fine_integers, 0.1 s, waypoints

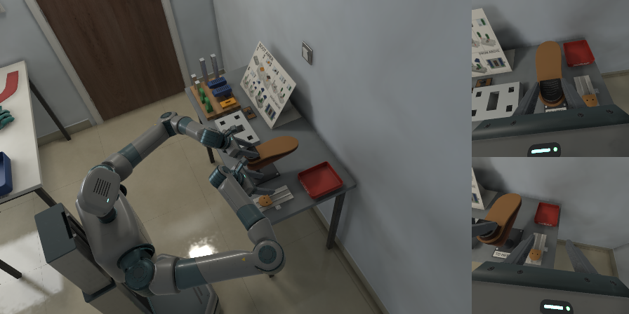R 650 -100 260, 69 -4 -72, -6 -100 0, 82. L 711 115 220, 68 -8 -73, -11 -99 0, 57. Base. Camera 228 -854 1586, 23 57 -79, 86 -50 -10
64964,-9992,26003,28891,-927,11698,8234,71079,11475,21984,28790,-1636,11400,5697,0,0,0

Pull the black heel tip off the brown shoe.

64951,-9945,26010,28888,-928,11711,8234,71070,11475,23982,28731,-1617,11522,4698,-58,-66,-5
